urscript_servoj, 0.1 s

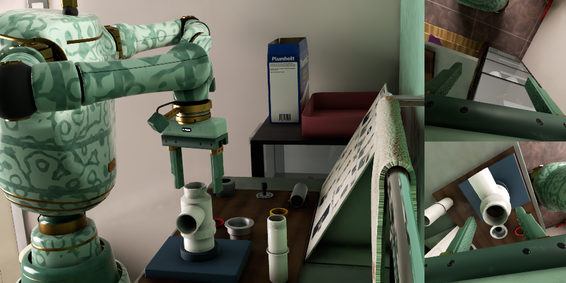R joints 105 75 -94 109 -124 110 109, 452 -397 169, 0 0 -100, -94 35 0, 70. L joints 104 53 -95 135 123 -105 115, 364 191 154, 0 0 -100, 0 100 0, 110. Torso joints 269. Base. Camera 634 -1375 514, -15 95 -26, 99 14 -6
servoj([1.8389, 1.3011, -1.6383, 1.8995, -2.1677, 1.9167, 1.9107]) # right
rq_move(93) # right
servoj([1.8214, 0.9225, -1.6655, 2.3627, 2.1444, -1.8284, 2.0143]) # left
rq_move(0) # left
set_torso([0.269])
set_base([0.000, 0.000, 0.0000])

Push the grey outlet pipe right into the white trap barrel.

servoj([1.8440, 1.1833, -1.6169, 1.8615, -2.1649, 1.9477, 1.9436]) # right
set_base([0.000, 0.000, 0.0001])
